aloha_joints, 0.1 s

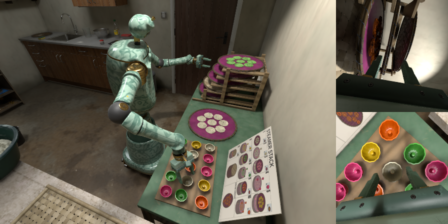R joints 95 103 -125 101 -139 53 -118, 293 -650 68, 20 -33 -92, -85 -53 0, 70. L joints 34 40 -16 80 130 -38 25, 654 301 264, 79 -61 1, -1 0 100, 50. Torso joints 327. Base. Camera 193 -1078 837, 4 78 -62, 100 -8 -4
[0.592, 0.700, -0.279, 1.397, 2.277, -0.668, 0.431, 0.45, 1.663, 1.796, -2.173, 1.755, -2.424, 0.917, -2.053, 0.64, 0.327, 0.000, 0.000, 0.000]

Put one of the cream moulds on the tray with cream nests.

[0.594, 0.699, -0.280, 1.395, 2.277, -0.668, 0.431, 0.45, 1.660, 1.766, -2.203, 1.722, -2.412, 0.877, -2.024, 0.64, 0.327, 0.000, 0.000, 0.000]
